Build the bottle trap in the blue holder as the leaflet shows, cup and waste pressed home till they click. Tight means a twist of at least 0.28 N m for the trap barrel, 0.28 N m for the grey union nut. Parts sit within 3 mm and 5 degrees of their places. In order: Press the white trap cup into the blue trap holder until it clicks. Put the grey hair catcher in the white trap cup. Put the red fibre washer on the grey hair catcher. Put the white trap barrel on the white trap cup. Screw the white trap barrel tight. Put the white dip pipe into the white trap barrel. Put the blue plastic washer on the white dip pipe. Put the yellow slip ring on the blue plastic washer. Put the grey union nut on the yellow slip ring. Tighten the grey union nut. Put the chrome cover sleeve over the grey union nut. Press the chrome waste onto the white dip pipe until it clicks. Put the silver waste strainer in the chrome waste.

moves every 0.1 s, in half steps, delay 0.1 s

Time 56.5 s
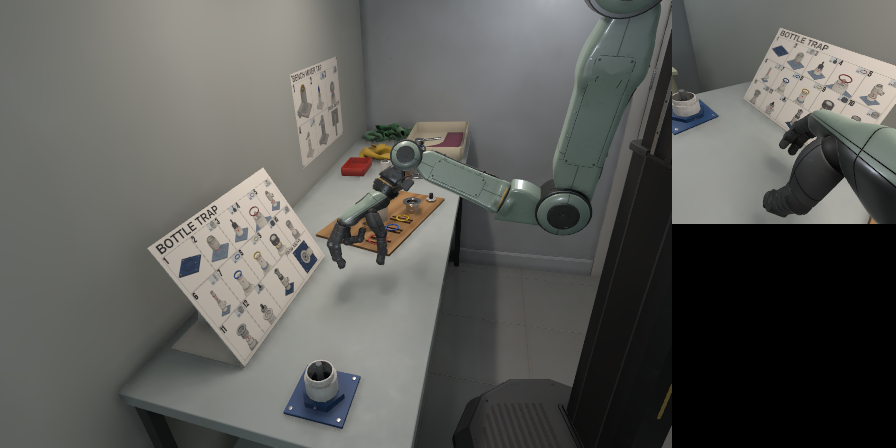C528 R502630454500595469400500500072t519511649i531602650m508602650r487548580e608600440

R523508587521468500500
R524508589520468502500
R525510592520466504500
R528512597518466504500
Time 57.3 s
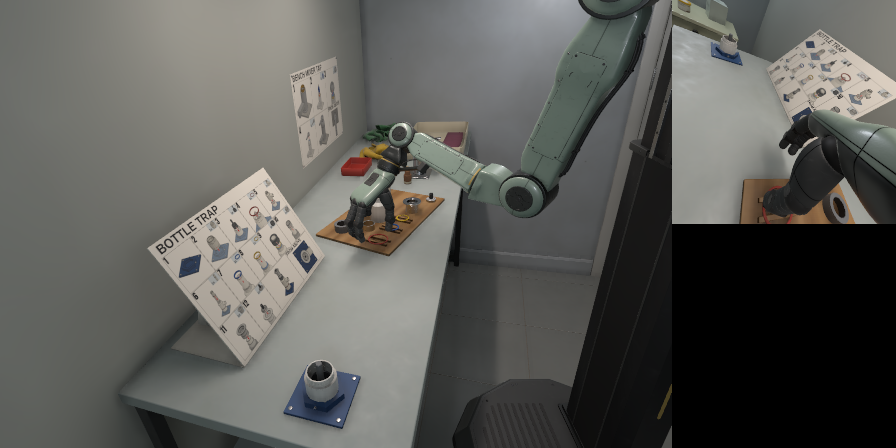C528 R514635496501600496411499454072t519511649i531602650m508602650r487548580e597597455

R513510546506492502500
R508508528
R504506514
R501504504
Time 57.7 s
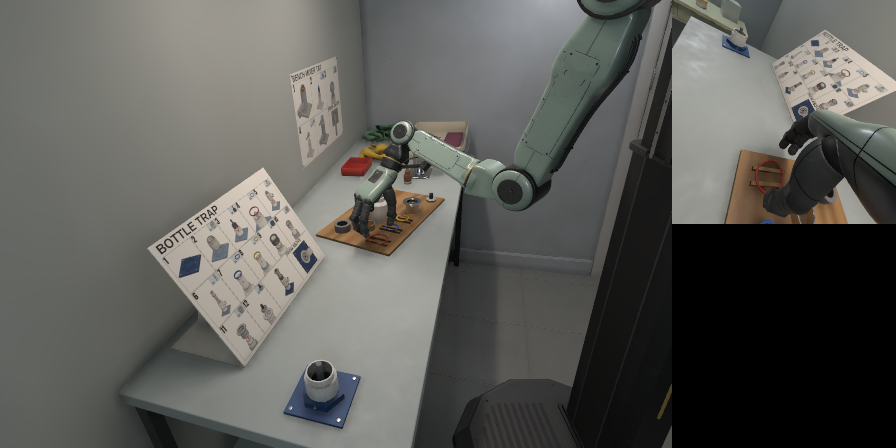C528 R516637505500600499414499449072t519511649i531602650m508602650r487548580e595595461

hold
R500500500
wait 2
R501522498
R501542496
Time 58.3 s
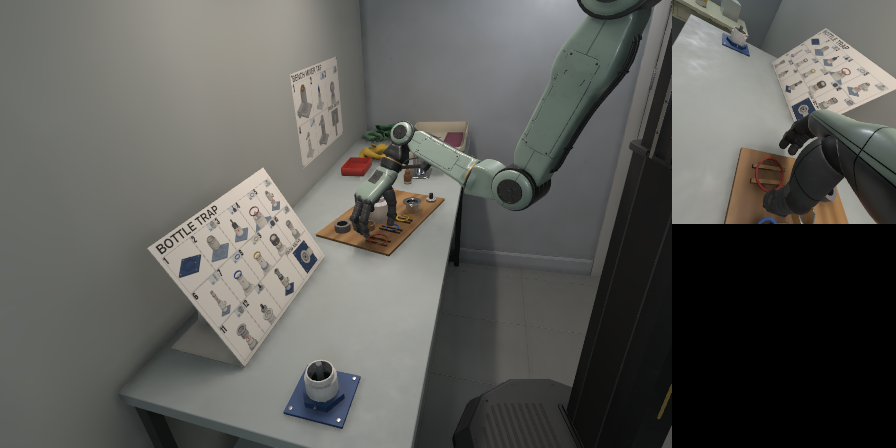C528 R516637505500600500414500449072t519511649i531602650m508602650r487548580e595595461

R502538494501500498500
R501524498
R500514500
hold
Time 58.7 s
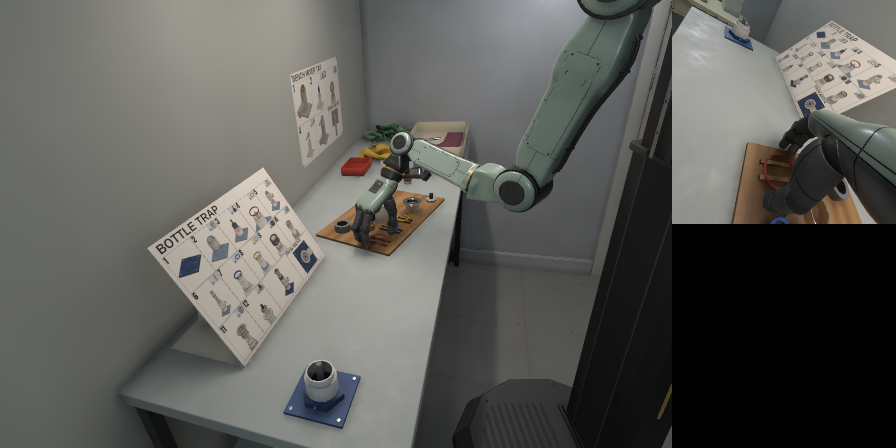C528 R517645504501600500414501449072t519511649i531602650m508602650r487548580e596595460

hold
hold
Rt500503500i500497500m500497500
Rt500505500i500496500m500495500
Ri500495500m500495500
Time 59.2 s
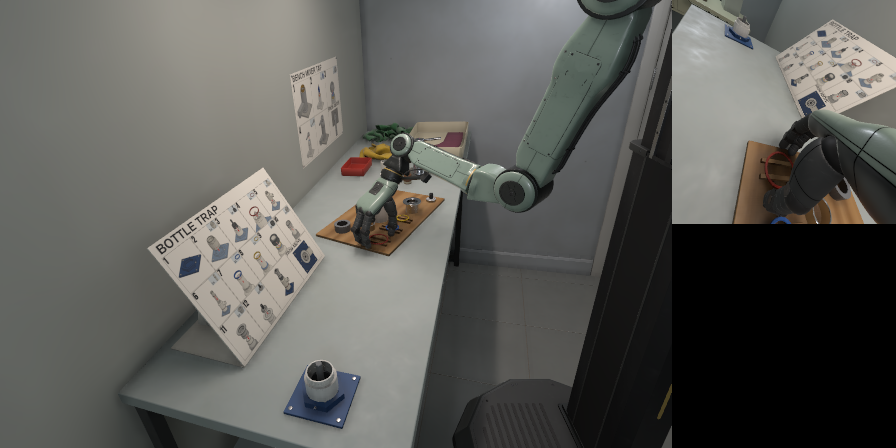C528 R517646504501600500414501449069t520512649i531600650m508600650r487548580e596595460

Rt500504500i500495500m500495500
Rt500504500i500495500m500495500
Ri500495500m500495500
Rt500504500i500495500m500495500
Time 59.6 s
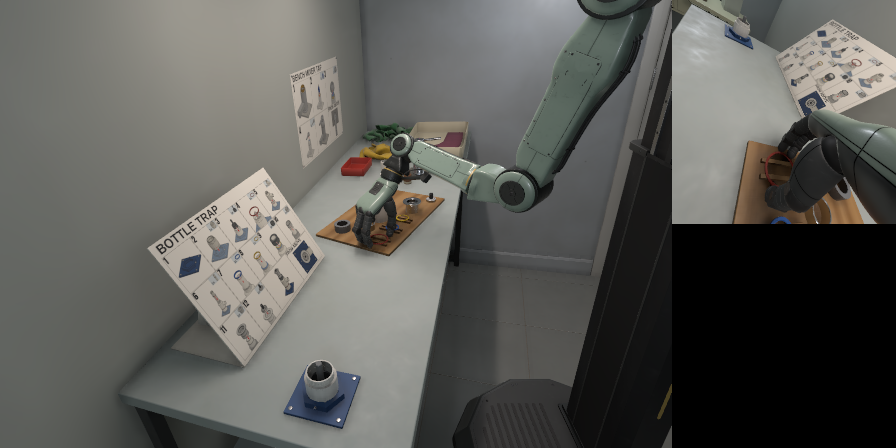C528 R517646504501600500414500449057t520518649i531594650m508593650r487548580e596595460

Rt500504500i500495500m500495500
R501498498t500500499i500499500m500499500
R497486489t500504499i500499499m500499499r500500499
R493474475t500509499i500497499m500497499r500500497
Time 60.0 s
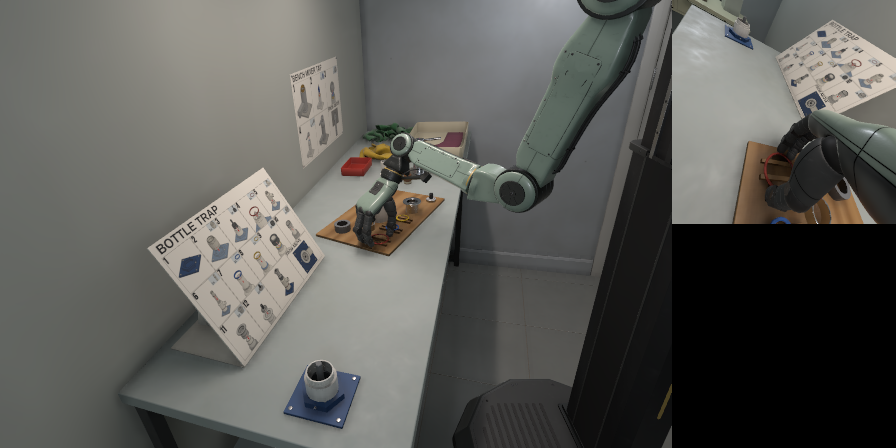C528 R517645504501600500414501449054t520517649i531590650m508591650r487548580e596595460

R485470449500504500500t500511499i500495499m500495499r500500496
R478474424500506500500r500500496
R473478407500508500500t501510499i499494500m500494499r500500497
R471480401500512500500t500506499i499495500m500495499r500500497
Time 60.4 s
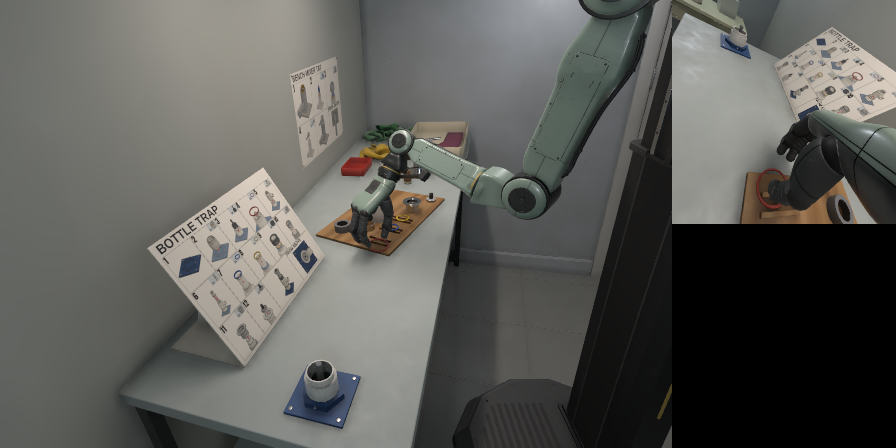C528 R513639491501600501412501452040t520527648i531586649m508586649r487549575e598597454

R471480399499512502500t500496501i500501501m500501501r500500505
R471480399497512501500t499498501i501500500m500499501
R471480399497514501500t500501501i501497500m500497501
R469482398499514502500
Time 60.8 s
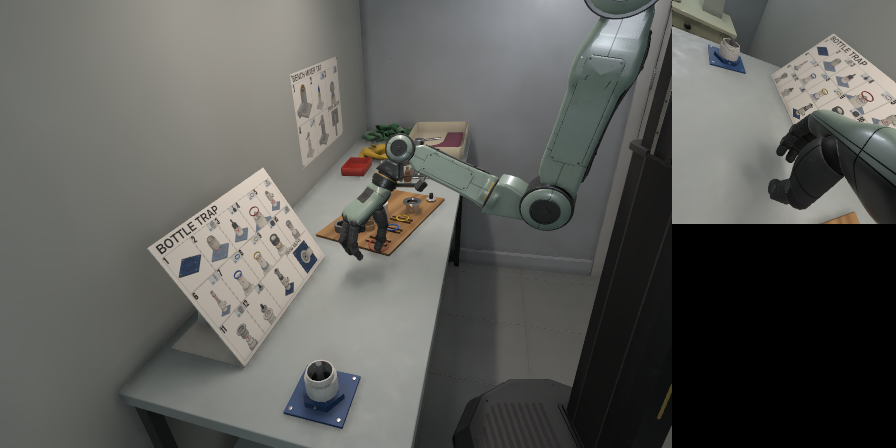C528 R506634468501600500408501461038t520527648i531584650m508584650r487548579e603599444

R469482398499514502500t500504500i500496500m500495500
R469482398497516501500t500504500i500496500m500495500
R471484399497516501500i500496500m500495500
R469484398499514502500t500503500i500496500m500495500
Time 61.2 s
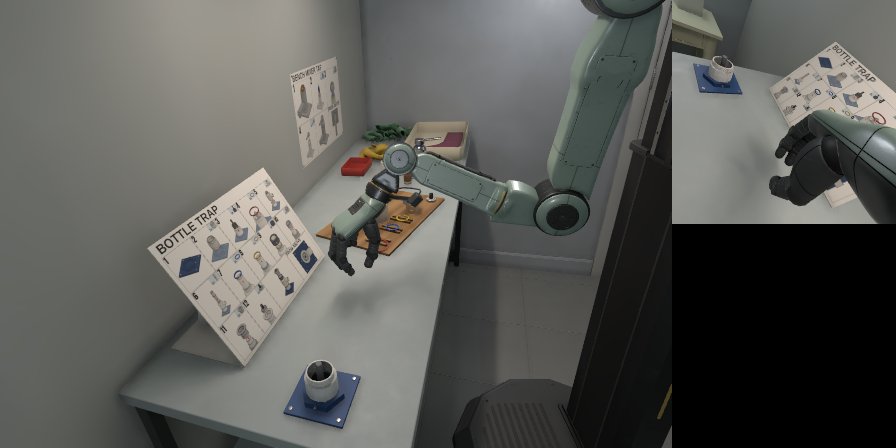C528 R499630445501600500404501472026t520533648i531578650m508578650r487549579e606599439

R469486398499514502500t499503500i500496500m500495500
R469484398497514501500t499503500i500496500m500495500
R469486398498514499500t500504500i500496500m500495500
R469486398500514500500t500504500i500496500m500495500
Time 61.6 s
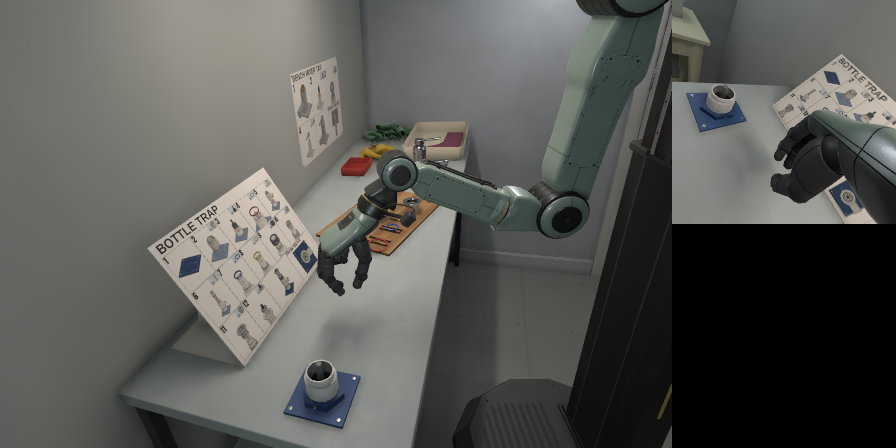C528 R492627423501600500401501483017t519536648i531573650m508571650r487549579e603599437

R470488396499514502500t500504500i500496500m500495500
R470488396497514501500t500504500i500496500m500495500
R470490396497512501500t500504500i500496500m500495500
R471492399499512502500t500504500i500495500
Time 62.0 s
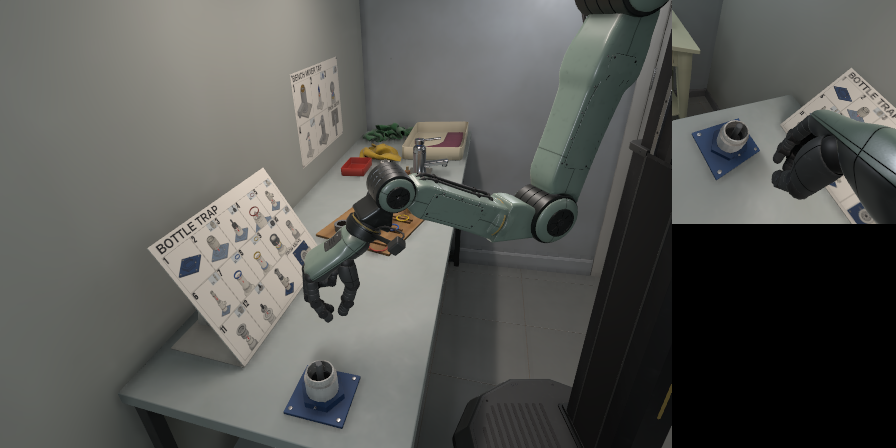C528 R486624399501600500400501495006t520541648i531568650m508565650r487549579e594597431

R473494407500510500500t500504500i500495500
R475498419498508499500t500504500i500496500
R483506440t500504500
R489512463t500504500
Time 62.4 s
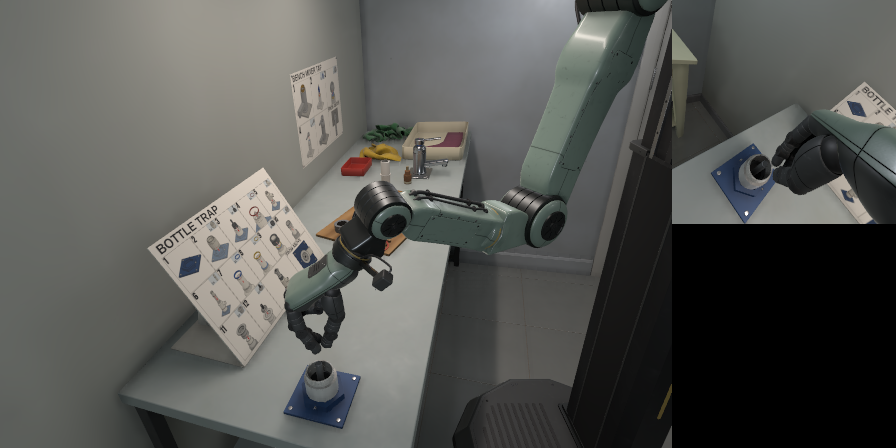C528 R480624380501600500400501502000t520546648i531563650m508562650r487549579e584594421

R495514482499500502500t499500500i499499500m500499500
R499512496t500503499i499497499m500497499r500500499
R502508501t501507497i499495498m500496497r500500496
Rt501510497i499495498m500496497
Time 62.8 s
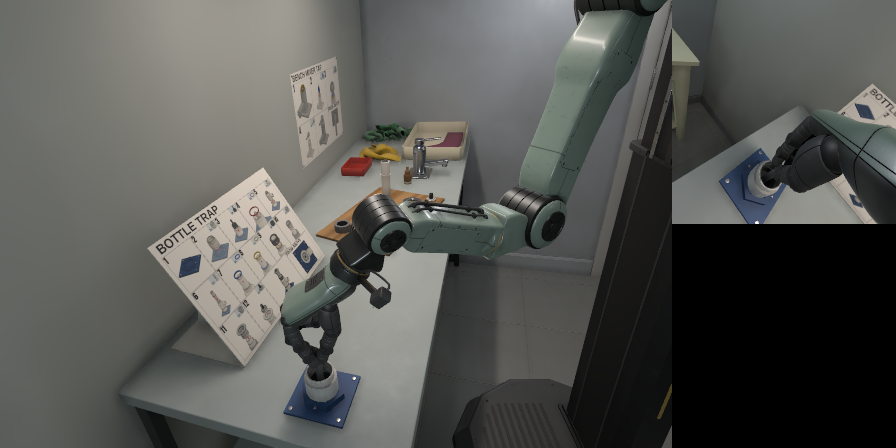C528 R479627376500600500400500502000t520548648i531561650m508561650r487549579e582593419

Rt500502500i500499500m500499500r500500496
Rt500501500r500500497
Rm500499500r500501497
Rt500502499
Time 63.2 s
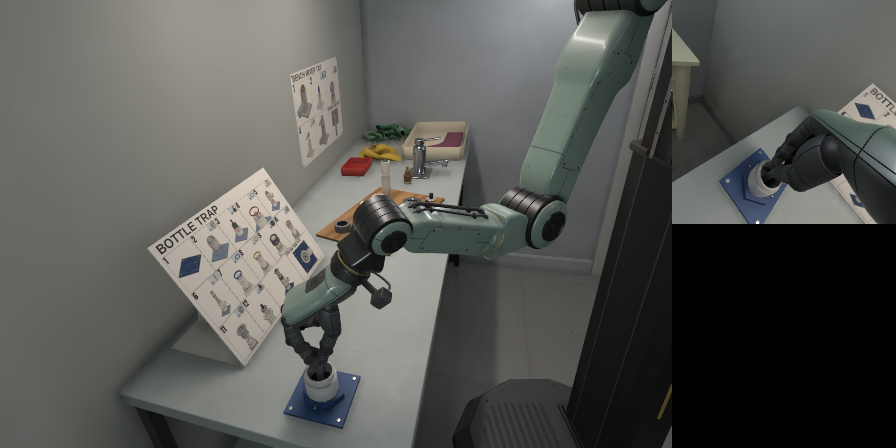C528 R479627376500600500400500502000t520548648i531561650m508561650r487549574e582593419

Rt500503499
hold
Rr500500501
Rt500496501i500508502m499498499
Rt500481504i499529505m498488482r500500502
Rt498460503i494549502m499485460r500499503
Rt500451499i492548497m500494451r500499505
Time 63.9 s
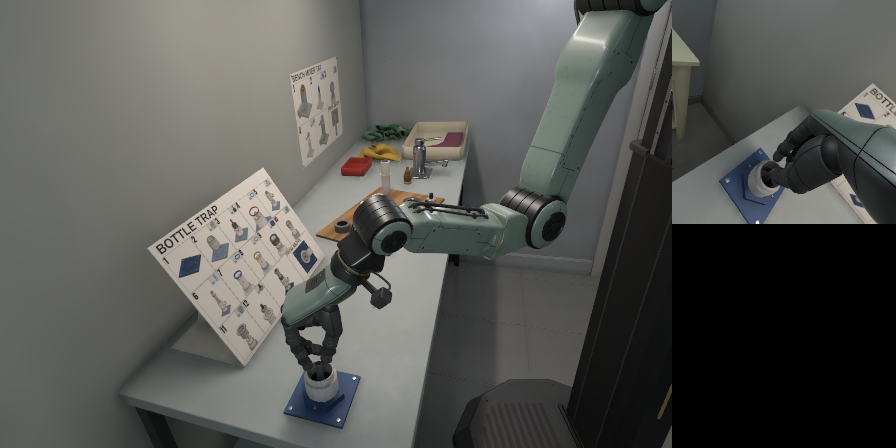C528 R479627376500600500400500502011t519536651i531582654m507551636r487549574e582593419

Rt501465497i494528496m501505464r500499505
Rt501478496i494516495m501506483
Rt500489497m501503494
Ri497505498
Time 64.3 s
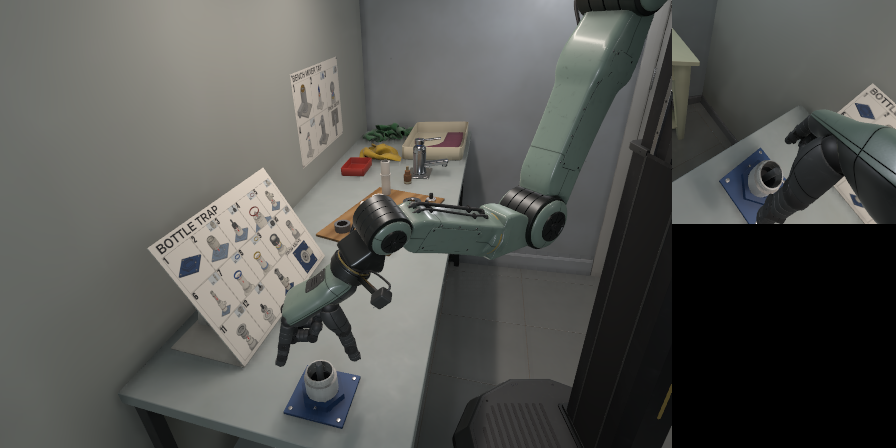C528 R479627376500600500400500502076t520491649i521620650m508552591r487548579e582593419

hold
R499500502t500505501i499499500
R505496518t500509501i500495500
R511492537t500512501i500492500
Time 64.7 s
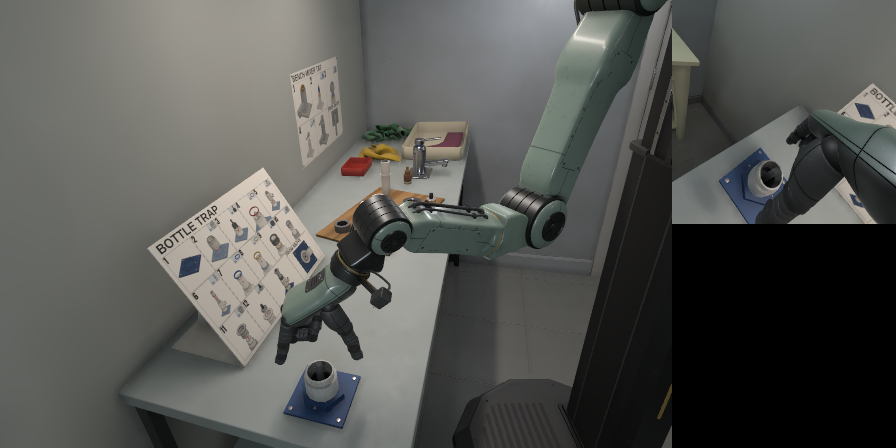C528 R479627377500600500400500502076t519491648i519619650m508552590r487548579e582593419

R519494560500498500500t500511500i500493499
R525498581500496500500t500511500
R529502595500496500500t500510500i500494499
R531502602500494500500t500510500i500492500
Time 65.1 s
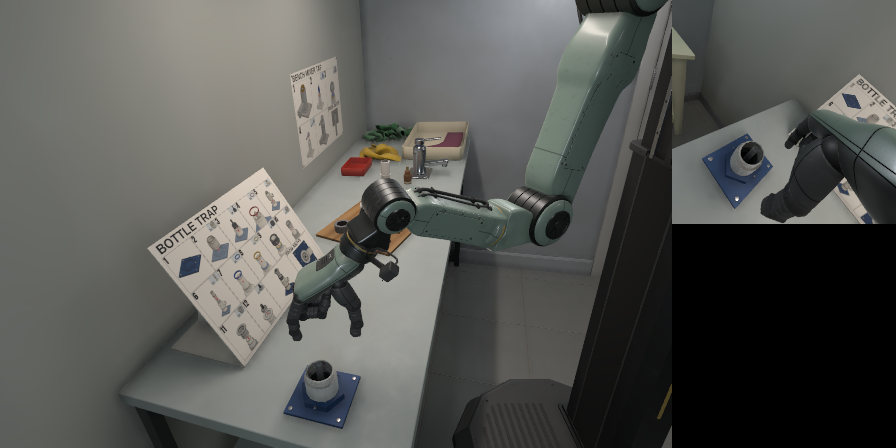C528 R484626392500600500400500500056t520506649i520609650m508552590r487548579e588596425

R532504605501494498500t500511500i500490500
R533506603501494498500t500511500i500490500
R531508602500492500500t500510500i500490500
R530508604502492501500t500507500i500490500
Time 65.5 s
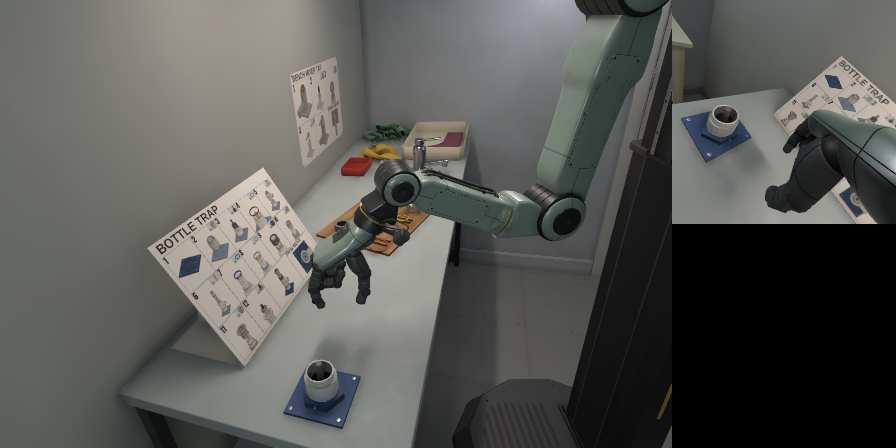C528 R491627415500600499400500495036t520519649i520597650m508552590r487548579e599599434

R530508604503494499500t500502500i500495500
R531508602501494498500t500497500i500499500
R531510602500492500500t500504499i500494499m500500499r500500499
R533510603502492501500t500499500i500499500m500501500r500500501
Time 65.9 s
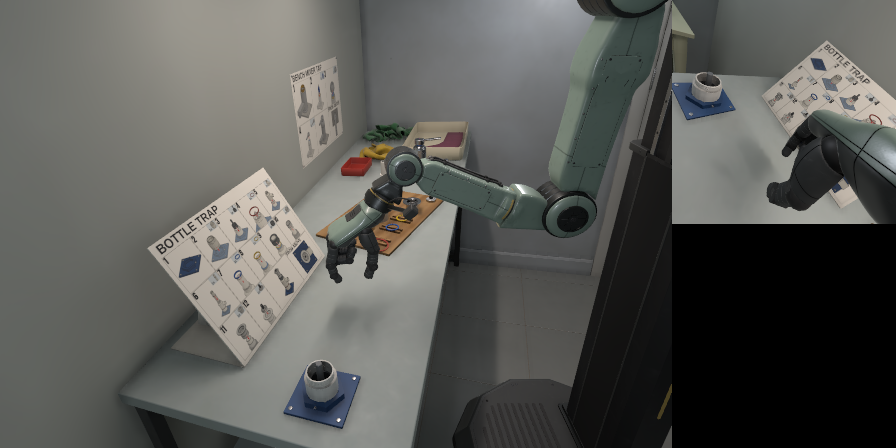C528 R498629438500600499401500489030t519522649i520590650m508552590r487548579e607600437

R532510605503494499500t500502500i500498500m499500500r500500501
R532512605503494499500t501509499i501492499m500500498r500500498
R531512602501492498500t500500501i499500500m500500501r500500499
R531512602501494498500t499498500m500500501r500500501
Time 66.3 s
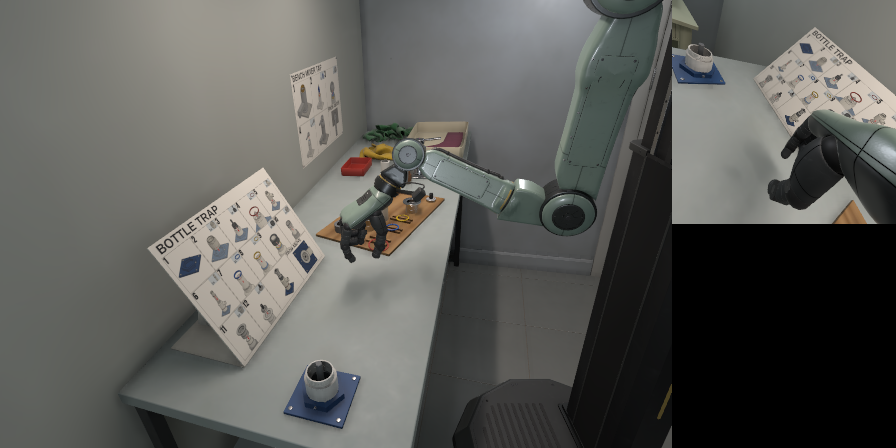C528 R505631461499600499401499483020t520528648i520583649m508552588r487548579e610600439

R530514604503494499500i499504501r500500501
R531514602503494499500t500499500
R527514593501496498500
R525514581501496498500
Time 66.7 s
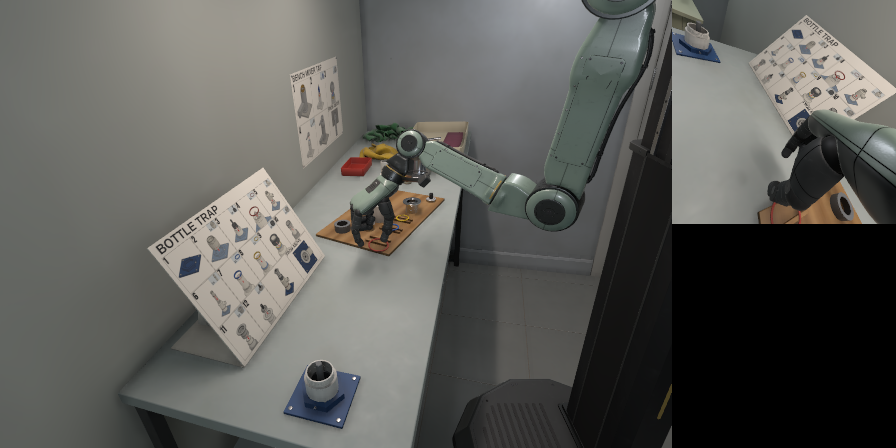C528 R512634484499600499402499478027t519524649i519588650m508552590r487548580e606599444

R519514565
R513512546503498499500
R508508528
R504506514
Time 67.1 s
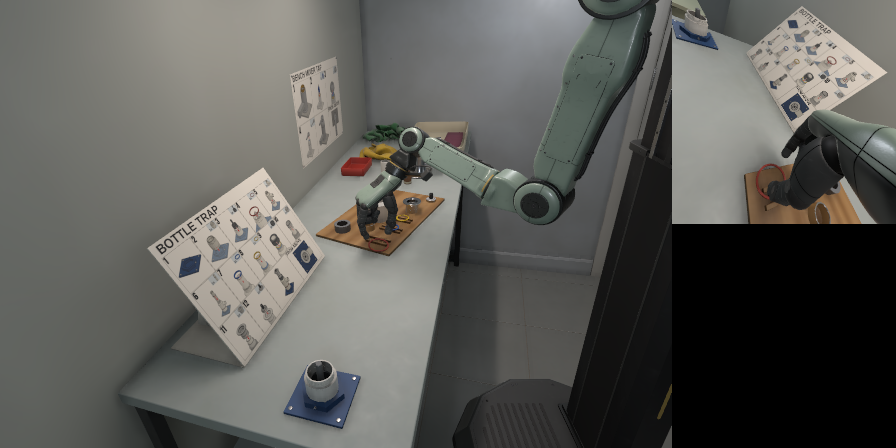C528 R516637497500600499403500476027t519524649i519588650m508552590r487548580e603598449

R502504507
hold
hold
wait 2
R501512498
